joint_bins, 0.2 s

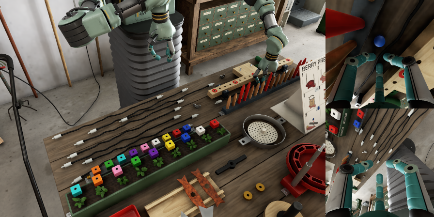R joints 94 34 -74 119 -121 122 40, 409 -103 300, 2 11 -99, -100 -9 -2, 36, tips 0 -26 146, 23 13 147, -23 13 147. L joints 81 56 -111 76 -108 71 -119, 503 449 14, 0 0 -100, -49 -87 0, 22, tips 0 19 146, 16 -10 146, -16 -10 146. Torso joints 368. Base. Camera 1106 -519 802, -62 36 -70, 50 86 0

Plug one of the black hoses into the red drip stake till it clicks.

128 128 128 128 128 128 128 65 128 128 128 128 128 128 128 128 128 128 128 128 128 128 128 128 29 128 125 129 126 130 128 130 129 129 128 128 128 128
